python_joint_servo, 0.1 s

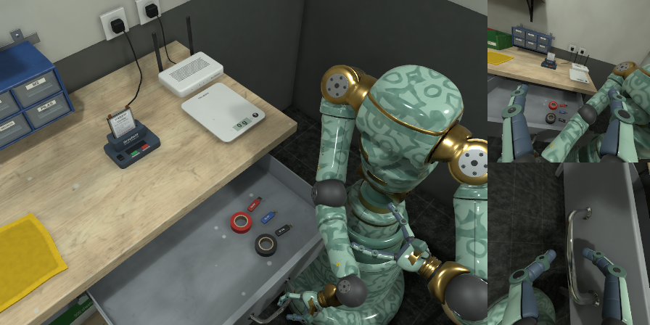R joints 41 -20 -48 59 -38 -96 123, 468 44 62, 56 -53 -64, 0 -77 64, 28, tips 0 -20 96, 0 19 97. L joints 49 34 2 112 -58 84 -108, 364 116 412, -4 -100 -7, -98 2 21, 83, tips 0 50 96, 0 -49 97. Torso joints 260. Camera 776 216 1021, -44 -46 -77, -72 69 0
right.servo_j([0.719, -0.341, -0.843, 1.036, -0.666, -1.682, 2.143])
right.gripper.move(0.028)
right.move_thumb(0.000, -0.020, 0.096)
right.move_index(0.000, 0.019, 0.097)
left.servo_j([0.851, 0.590, 0.026, 1.955, -1.010, 1.463, -1.889])
left.gripper.move(0.083)
left.move_thumb(0.000, 0.050, 0.096)
left.move_index(0.000, -0.049, 0.097)
torso.move(0.260)

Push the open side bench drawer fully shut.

right.servo_j([0.738, -0.320, -0.814, 0.966, -0.649, -1.614, 2.163])
right.move_thumb(0.000, -0.020, 0.097)
